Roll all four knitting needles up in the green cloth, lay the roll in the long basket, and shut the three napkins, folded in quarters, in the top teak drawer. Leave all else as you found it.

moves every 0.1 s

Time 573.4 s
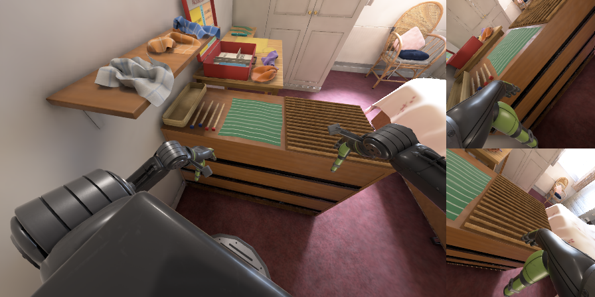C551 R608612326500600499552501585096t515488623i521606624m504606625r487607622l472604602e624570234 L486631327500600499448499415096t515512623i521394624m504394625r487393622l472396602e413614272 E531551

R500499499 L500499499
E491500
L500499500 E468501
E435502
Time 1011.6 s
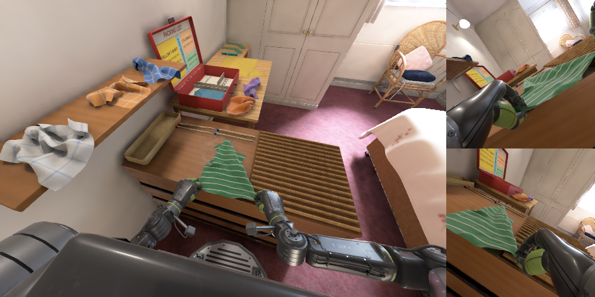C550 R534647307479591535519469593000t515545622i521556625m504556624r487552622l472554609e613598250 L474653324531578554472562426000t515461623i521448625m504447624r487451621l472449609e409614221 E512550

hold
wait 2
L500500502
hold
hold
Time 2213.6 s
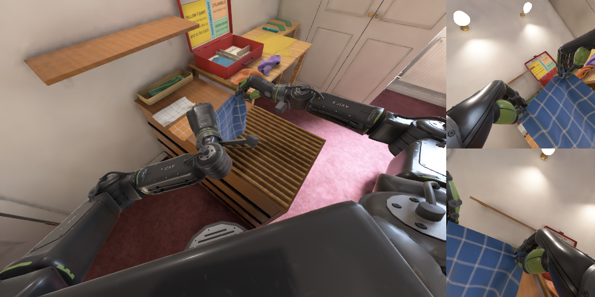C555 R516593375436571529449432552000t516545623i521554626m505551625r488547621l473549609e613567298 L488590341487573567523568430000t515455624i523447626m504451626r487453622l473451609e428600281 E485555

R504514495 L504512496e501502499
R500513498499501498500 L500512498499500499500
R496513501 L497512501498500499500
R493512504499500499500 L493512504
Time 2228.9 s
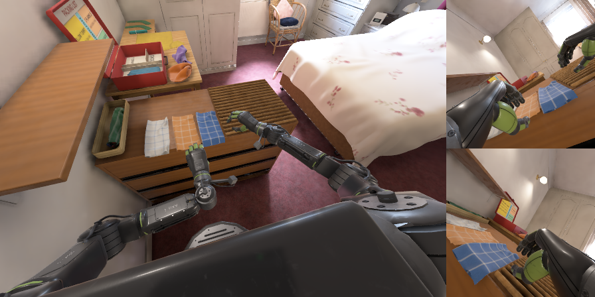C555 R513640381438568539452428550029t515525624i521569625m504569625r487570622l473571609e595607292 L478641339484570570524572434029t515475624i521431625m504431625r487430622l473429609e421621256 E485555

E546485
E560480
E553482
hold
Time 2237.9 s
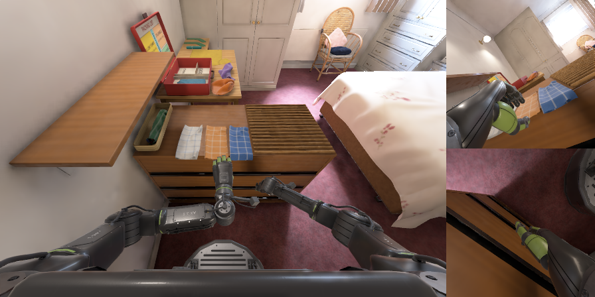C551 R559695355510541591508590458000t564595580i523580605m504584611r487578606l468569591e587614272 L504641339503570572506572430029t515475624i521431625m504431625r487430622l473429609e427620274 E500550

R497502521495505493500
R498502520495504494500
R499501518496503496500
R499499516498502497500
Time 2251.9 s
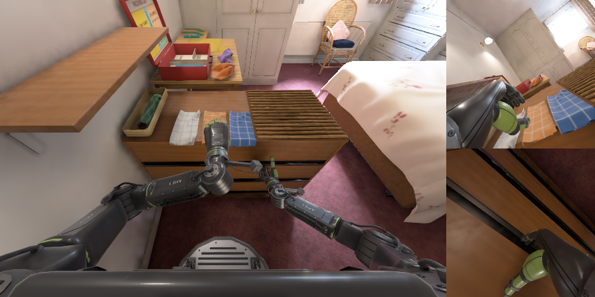C550 R558662360500478598500598522096t515488623i521604625m505603625r487607621l472603603e596613258 L497597346503569572506572431029t515475624i521431625m504431625r487430622l473429609e425608288 E500550

R502497515i500503499m500515499
R502496515m500517498
R502495516m499519498
Ri499502499m499521497
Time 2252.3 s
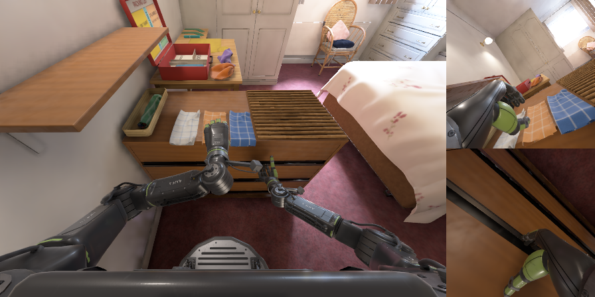C550 R558663360499480598500598520096t515488623i521606624m505599625r487607621l472604602e596613259 L497597346503569572506572431029t515475624i521431625m504431625r487430622l473429609e425608288 E500550

R502494515m499523497
Rm498524497
Rm498525496
Ri500502499m498526496
hold
Rm498527495
R501494514i501503499m498528495
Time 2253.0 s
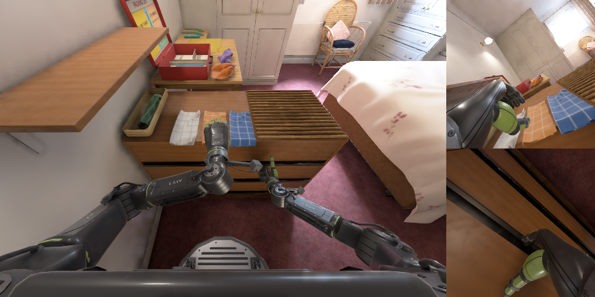C550 R558663360499480598500598520096t515488623i520604625m505600625r487607621l472604602e596612259 L497597346503569572506572431029t515475624i521431625m504431625r487430622l473429609e425608288 E500550

R501494510i501504499
R501494504m497528494
R501494497m497527493
R501497491i500499500m497525492
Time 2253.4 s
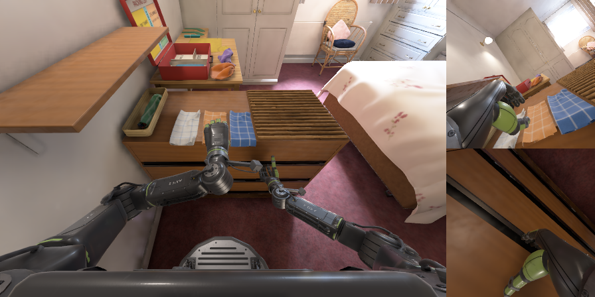C550 R558660358500477597500597523096t515488623i521608623m503611625r487607621l472604602e597612257 L497597346503569572506572430029t515475624i521431625m504431625r487430622l473429609e425608288 E500550

R500500487i500498501m498521493
R499500487m500508497
R500498492m502485505
Rm502481506
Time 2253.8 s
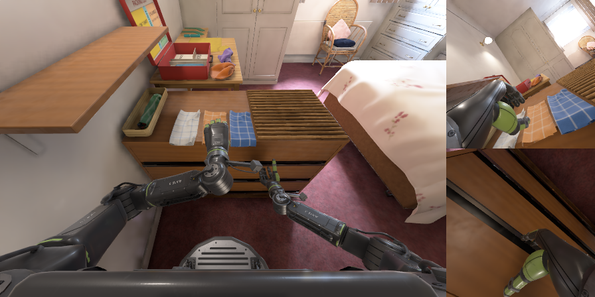C550 R558660353500475597500597525096t515488623i521606624m503617623r487607621l472604602e598613252 L497597346503570572506572430029t515475624i521431625m504431625r487430622l473429609e425608287 E500550

Rm501485504
Rt500499500
hold
hold
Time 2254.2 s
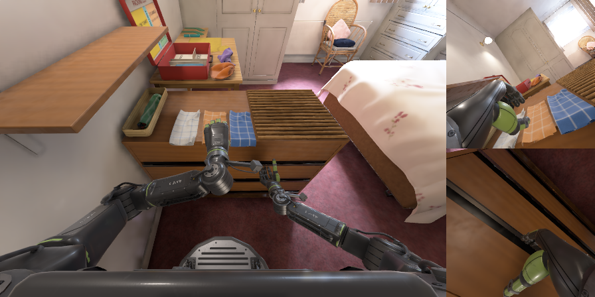C550 R558660353500475597500597525096t515487623i521606624m504607626r487607621l472604602e598613252 L497597346503570572506572430029t515475624i521431625m504431625r487430622l473429609e425608287 E500550

R495503496499502507500
R492508492498503514500
R490509491497504517500
R491508493496504517500
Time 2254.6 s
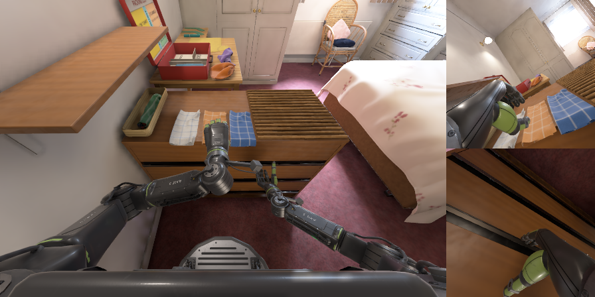C550 R555664351510479597482596522096t515487623i521606624m504607626r487607621l472604602e597615250 L497597346503570572506572430029t515475624i521431625m504431625r487430622l473429609e425608287 E500550

R491507494496504517500
R491506494497504517500
R492506493497504516500
R492506494497504516500
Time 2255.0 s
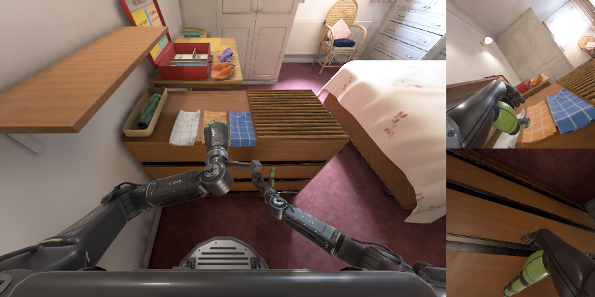C550 R553667348520488597460589519096t515487623i521606624m504607626r487607621l472604602e595617247 L497597346503570572506572430029t515475624i521431625m504431625r487430622l473429609e425608287 E500550

R492506495497505516500
R493506494497505516500
R494504495497505516500
R493504495497505516500
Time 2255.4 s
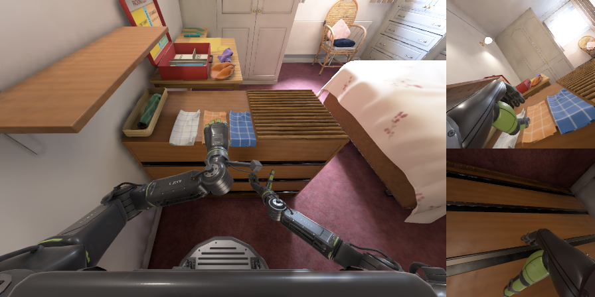C550 R550670346529498596440578520096t515487623i521606624m504607626r487607621l472604602e592619244 L497597346503570572506572430029t515475624i521431625m504431625r487430622l473429609e425608287 E500550

R494504496497505516500
R494504496497505516500
R495503496498506516500
R495503496498506516500
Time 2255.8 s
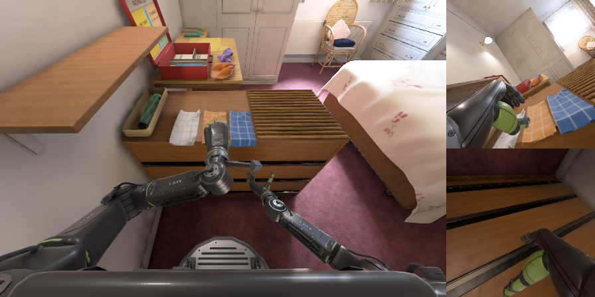C550 R548673344537510593425562523096t515487623i521606624m504607626r487607621l472604602e589621241 L497597346503570572506572430029t515475624i521431625m504431625r487430622l473429609e425608287 E500550

R496503496498506515500
R496502497498506515500
R497502498498506516500
R497501498498506516500
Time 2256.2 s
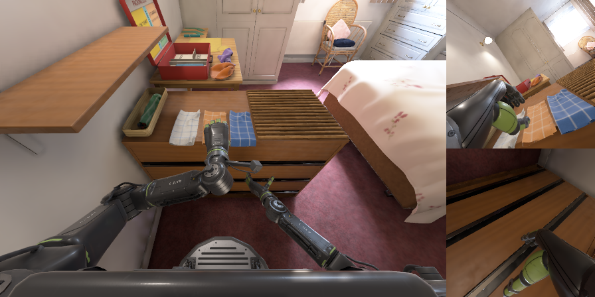C550 R547675343541522588415543529096t515487623i521606624m504607626r487607621l472604602e586623237 L497597346503570572506572430029t515475624i521431625m504431625r487430622l473429609e425608287 E500550

R498501498498506515500
R498501498498506515500
R498501498498506515500
R499500499498506515500
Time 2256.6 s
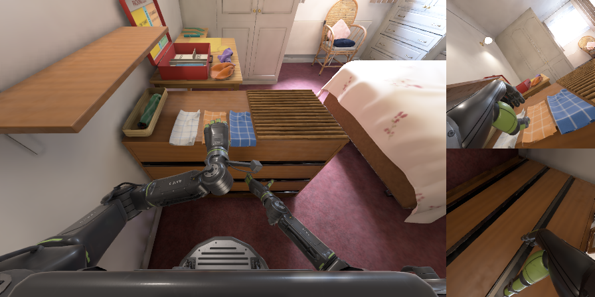C550 R546676342543535584410524536096t515487623i521606624m504607626r487607621l472604602e583624234 L497597346503570572506572430029t515475624i521431625m504431625r487430622l473429609e425608287 E500550

R500500499498506515500
R500500499499506515500
R500500500499507515500
R500500500499507515500
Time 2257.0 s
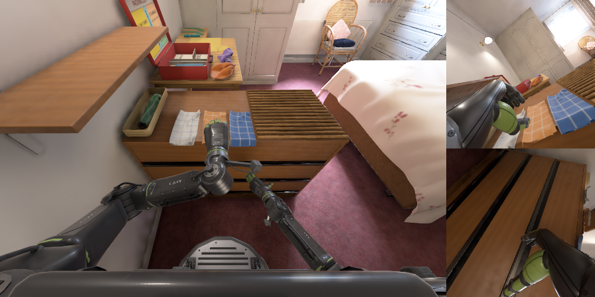C550 R547677341541546578411504545096t515487623i521606624m504607626r487607621l472604602e579626230 L497597346503570572506572430029t515475624i521431625m504431625r487430622l473429609e425608287 E500550

R501499500499506515500
R502499500499506515500
R503499500499507514500
R503498500500507514500
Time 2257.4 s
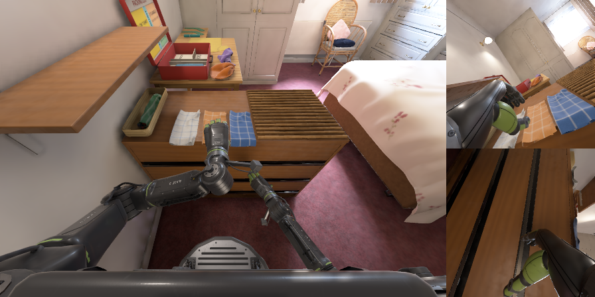C550 R547677341538555574416487553096t515487623i521606624m504607626r487607621l472604602e575627228 L497597346503570572506572430029t515475624i521431625m504431625r487430622l473429609e425608287 E500550

R503498501500507515500
R503498501500507515500
R504498501500507514500
R504497501500506514500
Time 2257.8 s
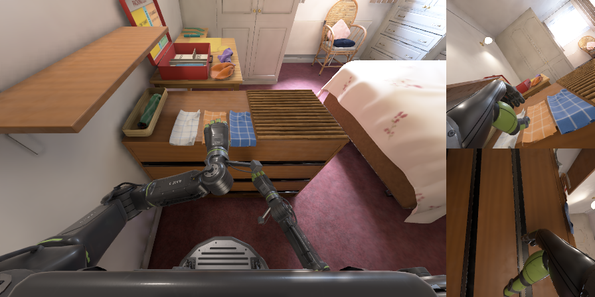C550 R549677341532564570429467562096t515487623i521606624m504607626r487607621l472604602e570628225 L497597346503570572506572430029t515475624i521431625m504431625r487430622l473429609e425608287 E500550

R505497501500506515500
R505497501501507515500
R506497502501507514500
R507497502501507514500
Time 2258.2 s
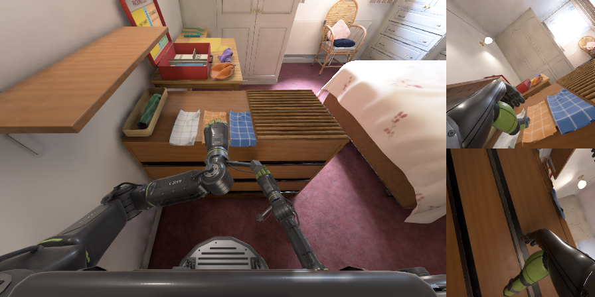C550 R551676342524569568444452568096t515487623i521606624m504607626r487607621l472604602e567629224 L497597346503570572506572430029t515475624i521431625m504431625r487430622l473429609e425608287 E500550

R507497501501507514500
R507497500501506514500
R507496501502506514500
R508496502502507514500
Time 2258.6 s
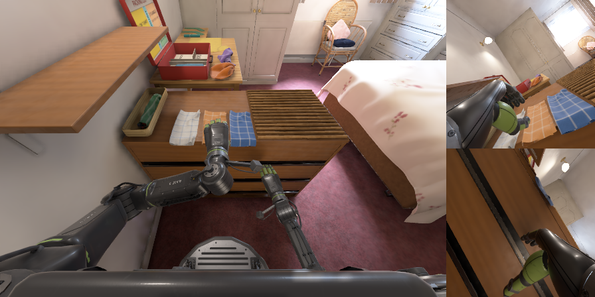C550 R554675342516572568461442571096t515487623i521606624m504607626r487607621l472604602e565629223 L497597346503570572506572430029t515475624i521431625m504431625r487430622l473429609e425608287 E500550

R508496502502507514500
R509496501502506514500
R509496501502506514500
R510495501502507514500
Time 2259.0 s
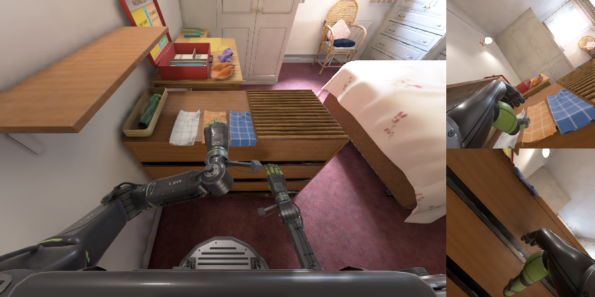C550 R557674343507572569481433572096t515487623i521606624m504607626r487607621l472604602e562629223 L497597346503570572506572430029t515475624i521431625m504431625r487430622l473429609e425608287 E500550

R510495501503507514500
R509496500503506513500
R505498500502503508500
R502499500
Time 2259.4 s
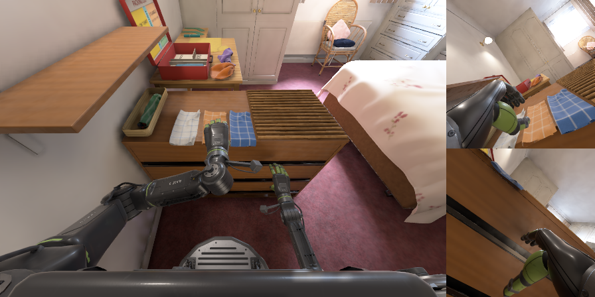C550 R561673343500570571500429570096t515487623i521606624m504607626r487607621l472604602e561629223 L497597346503570572506572430029t515475624i521431625m504431625r487430622l473429609e425608287 E500550

hold
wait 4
R499500501
hold
R500499500
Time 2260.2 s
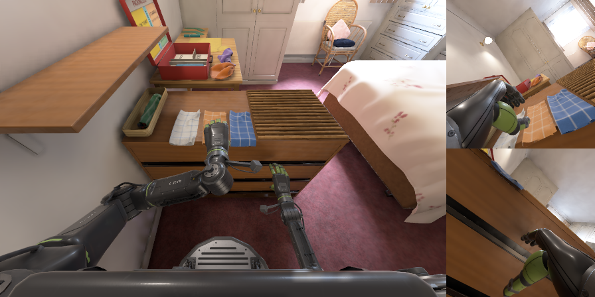C550 R561673343500570571500429570096t515487623i521606624m504607626r487607621l472604602e561630223 L497597346503570572506572430029t515475624i521431625m504431625r487430622l473429609e425608287 E500550

hold
hold
R500502502501501500500
R500505504502501500500
R499506506504500500500
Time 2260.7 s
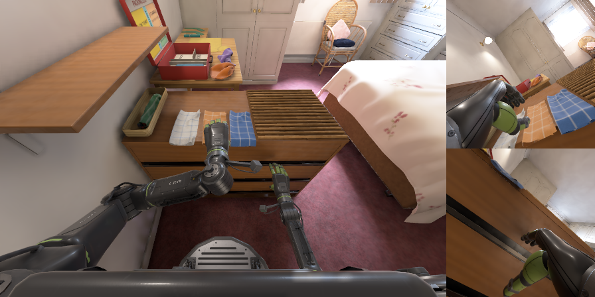C550 R561674344500569572500428569096t515487623i521606624m504607626r487607621l472604602e559630225 L497597346503570572506572430029t515475624i521431625m504431626r487430622l473429609e425608287 E500550

R500508507504500500500e493502513
R500509509505500500500e492502516
R500510509505500500500e494501518
R500510509505500500500
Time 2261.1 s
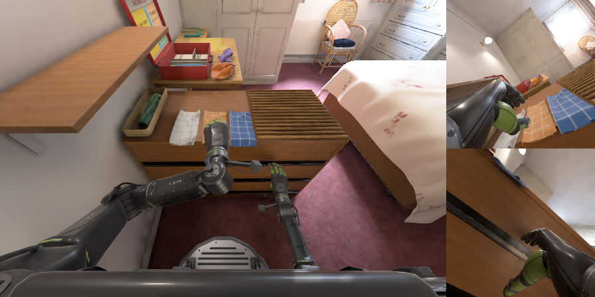C550 R561678348500563577500423563096t515487623i521606624m504607626r487607621l472604602e557630231 L497597346503570572506572430029t515475624i521431625m504431625r487430622l473429609e425608287 E500550

R500509509505500500500
R500509508505500500500
R500509508505500500500
R500509508505500500500
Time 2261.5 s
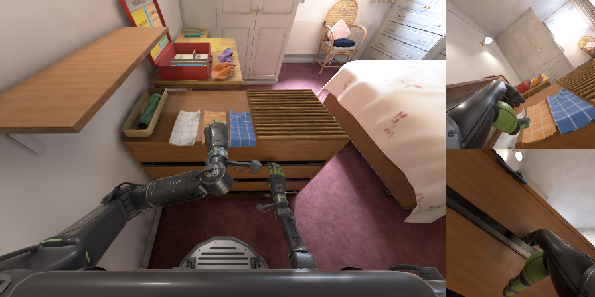C550 R561682351500558581500419558096t515487623i521606624m504607626r487607621l472604602e556630240 L497597346503570572506572430029t515475624i521431625m504431625r487430622l473429609e425608287 E500550

R501507507504500500500
R500506505503500500500
R500504504502500499500
R500502502
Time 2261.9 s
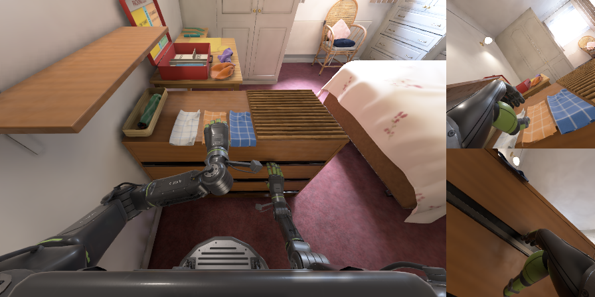C550 R561685354500553585500415553096t515487623i521606624m504607626r487607621l472604602e556629249 L497597346503570572506572430029t515475624i521431625m504431625r487430622l473429609e425608287 E500550

R500500500500500500500
hold
hold
R500500502
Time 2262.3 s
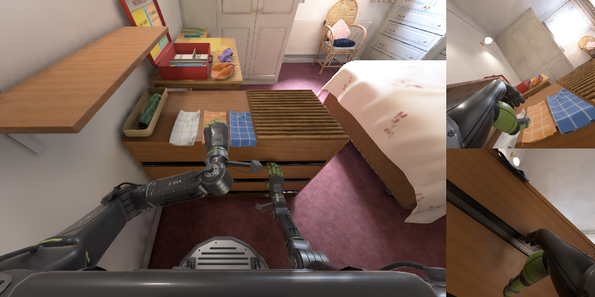C550 R561685355500553585500415553096t515487623i521606624m504607626r487607621l472604602e556629249 L497597346503570572506572430029t515475624i521431625m504431625r487430622l473429609e425608287 E500550

R500501504
R500501505
R500501505
R500501505
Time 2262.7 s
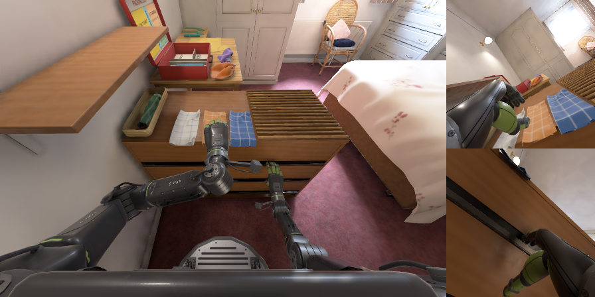C550 R561686357500553585500415553096t515487623i521606624m504607626r487607621l472604602e556628253 L497597346503570572506572430029t515475624i521431625m504431625r487430622l473429609e425608287 E500550

R500501505
R500502504
R500501503
R500501503
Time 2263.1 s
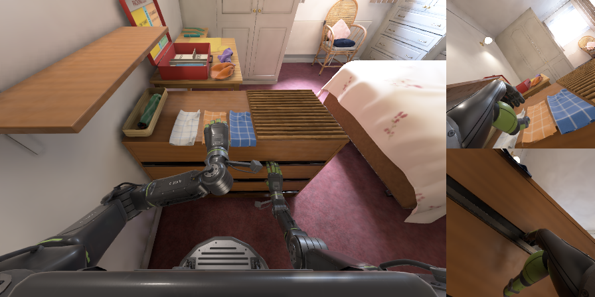C550 R561687358500552585500415552096t515487623i521606624m504606626r487607621l472604602e557627257 L497597346503570572506572430029t515475624i521431625m504431625r487430622l473429609e425608287 E500550

R500501503
hold
hold
R500500502497500500500
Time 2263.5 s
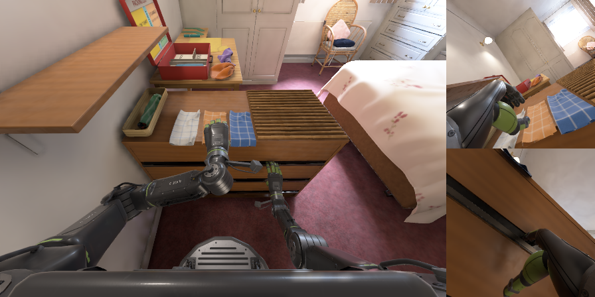C550 R561687359500552585500415552096t515487623i521606624m504606625r487607621l472604602e557626259 L497597346503570572506572430029t515475624i521431625m504431625r487430622l473429609e425608287 E500550

R499500501495500500500
R499500500493500500500m500501500
R499499500492500500500
R499500499493500500500i499498501
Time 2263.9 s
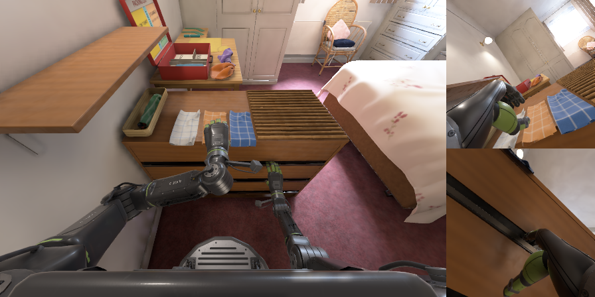C550 R561687358501559581500419559096t515488623i521607624m504605625r487607621l472604602e556628252 L497597346503569572506572430029t515475624i521431625m504431625r487430622l473429609e425608287 E500550

R499500498494500500500m500502500
R499501496
R499501495497500500500i500497501
R499501492i500496502
